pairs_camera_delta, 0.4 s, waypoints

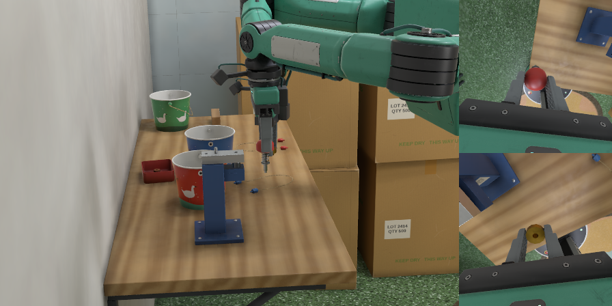R 99 -10 1772, 2 95 31, 30 -30 90, 28. L 72 -21 1473, 4 95 31, -5 -31 95, 34. Base. Camera 734, -3 -95 -31

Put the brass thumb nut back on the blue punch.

R: position x=-67 y=-42 z=-51 rotation rx=-1.1 ry=-38.1 rz=-12.6 grip=-28 | L: position x=+0 y=+0 z=+0 rotation rx=+0.1 ry=+0.0 rz=+0.0 grip=-10 | base forward=+0 left=+0 turn_left=+0.0
